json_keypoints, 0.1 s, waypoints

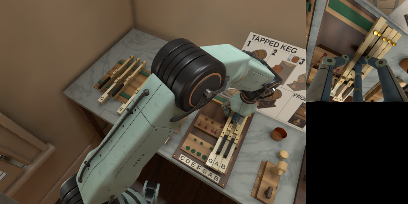R 367 -413 57, 4 2 -100, -39 -92 -4, 12, tips 0 -19 146, 8 9 143, -8 9 143. Base. Camera -52 -169 743, 54 12 -84, 17 -98 -2
{"arm": {"points": [362.1, -415.8, 177.1, 373.5, -398.0, 57.8, 360.8, -427.8, 56.6], "thumb": [0.0, -19.1, 145.9], "index": [8.0, 8.7, 143.1], "middle": [-7.9, 8.7, 143.0]}, "base": [0.0, 0.0, 0.000]}

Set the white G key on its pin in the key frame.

{"arm": {"points": [362.7, -416.4, 177.2, 376.9, -390.5, 58.4, 357.7, -435.7, 56.4], "thumb": [0.0, -23.6, 146.0], "index": [18.7, 12.0, 146.1], "middle": [-18.8, 11.1, 146.1]}, "base": [-0.2, 0.0, 0.000]}
